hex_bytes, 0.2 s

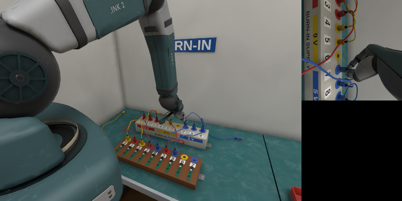R 155 407 662, 59 81 7, -11 -1 99, 0, tips 15 39 123, 18 54 125, 7 45 63. Base. Camera 508, -2 39 92, 100 6 0

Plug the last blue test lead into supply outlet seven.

81E7FD822800800800FFF800800800800800800800800800800800800
